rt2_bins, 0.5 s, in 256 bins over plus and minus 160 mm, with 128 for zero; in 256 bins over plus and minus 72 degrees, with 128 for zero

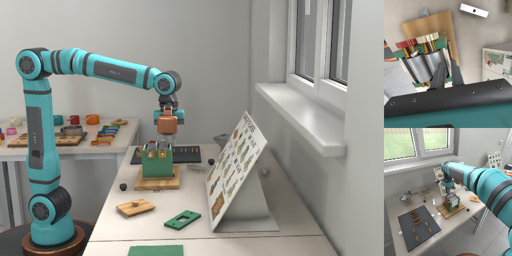R 608 -18 135, 0 0 -100, 96 27 0, 14. Camera 1094 -1551 586, -25 94 -24, 97 25 -2

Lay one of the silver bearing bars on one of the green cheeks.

0 145 145 136 128 128 150 215
